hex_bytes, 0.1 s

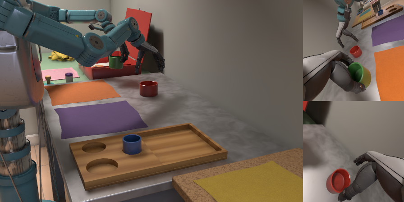R -13 378 1478, 0 100 0, 89 0 46, 96, tips 15 -12 123, 21 105 124, 5 106 126. L -172 365 1630, -7 99 -11, -83 0 56, 63, tips 15 -5 125, 21 -83 125, 5 -83 125. Base. Camera 498, 0 34 94, 100 0 0

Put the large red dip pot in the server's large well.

8008008008008008000008008008008008008008008008008008008008008008007FB800800800800800800800800800800800800
